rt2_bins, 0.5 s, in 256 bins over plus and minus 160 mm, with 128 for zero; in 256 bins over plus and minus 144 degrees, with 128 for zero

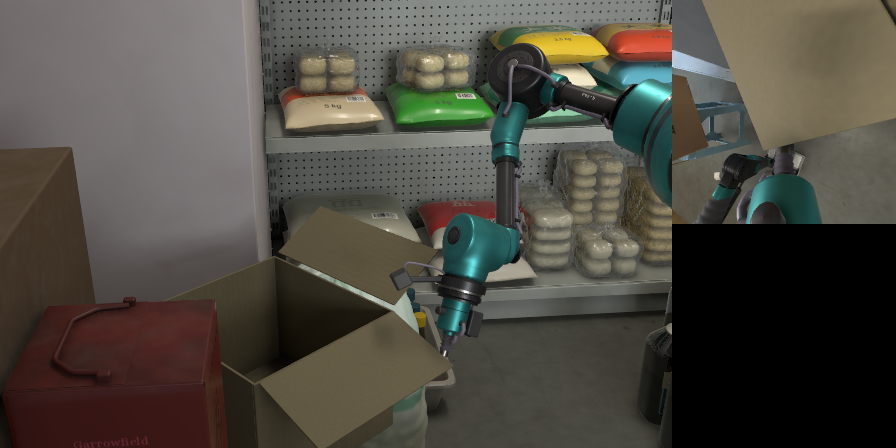R 441 -154 689, 31 41 -86, 44 -86 -26, 40. Camera 645 762 1304, -6 -92 -39, -100 7 -1

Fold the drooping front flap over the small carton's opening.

0 124 133 173 127 127 128 0
